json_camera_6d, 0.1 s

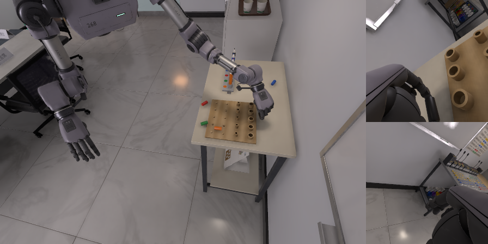R -359 86 765, 10 63 77, 51 63 -58, 96, tips 15 -12 123, 26 105 124, 5 106 125, -16 106 122, -40 102 103. L 407 -38 1016, 34 60 72, -18 -71 68, 17, tips 14 -24 124, 22 -67 125, 5 -44 68, -11 -40 60, -27 -37 55. Base. Camera 849, -10 -63 -77
{"right": {"position": [-0.359, 0.086, 0.765], "rotation": [0.852, -0.452, 0.264, 0.515, 0.630, -0.582], "gripper": 0.096, "thumb": [0.015, -0.012, 0.123], "index": [0.026, 0.105, 0.124], "middle": [0.005, 0.106, 0.125], "ring": [-0.016, 0.106, 0.122], "little": [-0.040, 0.102, 0.103]}, "left": {"position": [0.407, -0.038, 1.016], "rotation": [-0.922, 0.364, 0.132, -0.184, -0.713, 0.676], "gripper": 0.017, "thumb": [0.014, -0.024, 0.124], "index": [0.022, -0.067, 0.125], "middle": [0.005, -0.044, 0.068], "ring": [-0.011, -0.040, 0.060], "little": [-0.027, -0.037, 0.055]}, "base": [0.000, 0.000, 0.000]}

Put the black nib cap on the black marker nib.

{"right": {"position": [-0.360, 0.086, 0.765], "rotation": [0.852, -0.452, 0.265, 0.515, 0.630, -0.582], "gripper": 0.096, "thumb": [0.015, -0.012, 0.123], "index": [0.026, 0.105, 0.124], "middle": [0.005, 0.106, 0.125], "ring": [-0.016, 0.106, 0.122], "little": [-0.040, 0.102, 0.103]}, "left": {"position": [0.375, -0.045, 1.021], "rotation": [-0.923, 0.362, 0.131, -0.184, -0.713, 0.676], "gripper": 0.001, "thumb": [0.016, -0.028, 0.124], "index": [0.022, -0.063, 0.124], "middle": [0.005, -0.044, 0.066], "ring": [-0.011, -0.041, 0.059], "little": [-0.027, -0.038, 0.054]}, "base": [0.000, 0.000, 0.000]}
